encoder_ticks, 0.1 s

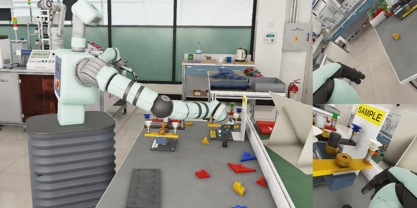R joints 54 44 -42 55 89 -42 20, 675 -277 877, 10 37 -92, 99 3 12, 29, tips 13 9 104, 13 64 105, 5 37 62. L joints 5 63 24 123 101 -105 45, 401 412 1038, 0 0 -100, -98 17 0, 81, tips 13 10 103, 18 -89 104, 3 -90 105. Torso joints 275. Base. Camera -225 -1563 1382, 37 90 -23, 92 -38 1
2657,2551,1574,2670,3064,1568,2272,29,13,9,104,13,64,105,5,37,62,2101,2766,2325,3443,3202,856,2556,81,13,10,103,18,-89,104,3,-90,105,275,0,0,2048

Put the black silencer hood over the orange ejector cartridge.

2655,2536,1564,2648,3033,1588,2308,23,13,15,105,13,60,105,5,37,61,2100,2766,2326,3443,3202,856,2556,81,13,10,103,18,-89,104,3,-90,105,275,0,0,2048
